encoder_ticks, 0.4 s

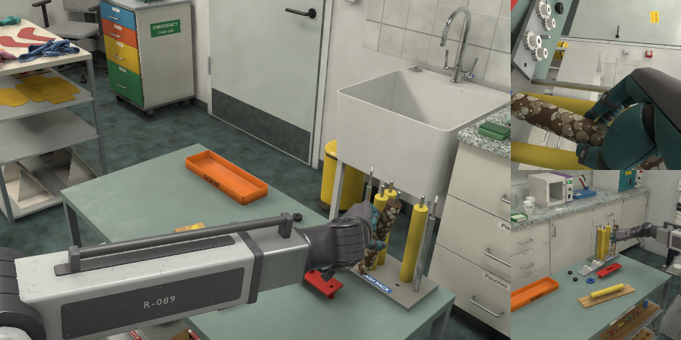R joints -2 83 71 62 -39 -131, 761 132 157, 81 -1 -59, 12 98 14, 24, tips 15 26 122, 24 65 123, 6 64 123, -8 29 64, -17 31 56. Torso joints 687. Base. Camera 146 -568 818, 37 79 -49, 91 -41 2
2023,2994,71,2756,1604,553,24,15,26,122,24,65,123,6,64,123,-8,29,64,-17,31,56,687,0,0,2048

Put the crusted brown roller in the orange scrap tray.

1896,3006,59,2576,1695,954,9,16,47,115,22,52,120,5,54,119,-8,29,63,-17,31,57,687,0,0,2048
